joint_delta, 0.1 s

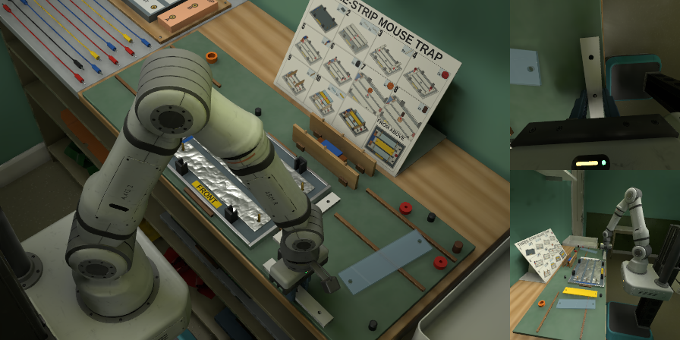R joints 40 19 136 0 25 49, 334 -227 27, 0 0 -100, -100 -3 0, 25. Torso joints 486. Base. Camera -121 -663 1181, 39 49 -78, 77 -63 -1

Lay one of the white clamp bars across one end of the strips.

R497486499500515494489 B500500500
